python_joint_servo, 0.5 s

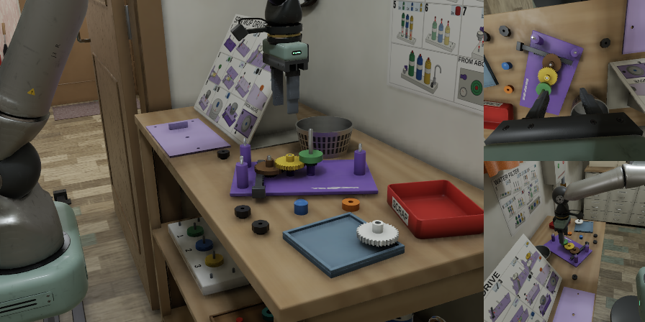R joints 26 23 33 88 -13 73 11, 562 -10 945, 0 1 -100, 3 100 1, 60. Torso joints 354. Base. Camera 128 -935 1214, 32 88 -35, 93 -36 -5
arm.servo_j([0.452, 0.409, 0.584, 1.536, -0.226, 1.268, 0.192])
arm.gripper.move(0.060)
torso.move(0.354)
base.move(0.000, 0.000, 0.000)

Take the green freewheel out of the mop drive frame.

arm.servo_j([0.535, 0.490, 0.573, 1.454, -0.264, 1.278, 0.100])
torso.move(0.355)
